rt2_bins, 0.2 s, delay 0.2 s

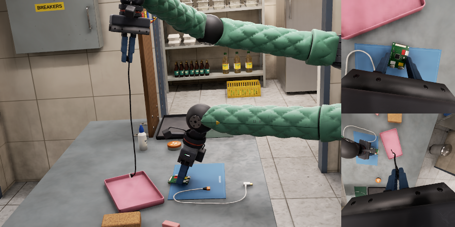R 905 -560 404, 20 -6 -98, 86 -46 21, 7. L 827 -453 19, 18 -30 -94, -86 -51 0, 44. Camera 1669 406 618, -66 -69 -31, -70 71 -8

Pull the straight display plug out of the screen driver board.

0 128 128 128 128 128 128 255 128 128 128 128 128 128 119
